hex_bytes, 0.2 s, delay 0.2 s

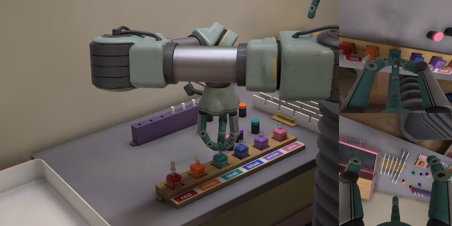R 414 317 1236, 0 100 0, -92 0 -40, 142, tips 0 -82 147, 71 41 147, -71 41 147. L 82 542 1019, 0 100 0, 26 0 97, 4, tips 0 10 145, 9 -5 145, -8 -5 145. Base. Camera 616, -3 41 91, 100 6 0

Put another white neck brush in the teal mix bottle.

8008008008008008000008008008008008008008008008008017FA7EF800800800F9A80086783388C7B184D77F7BF841800800800
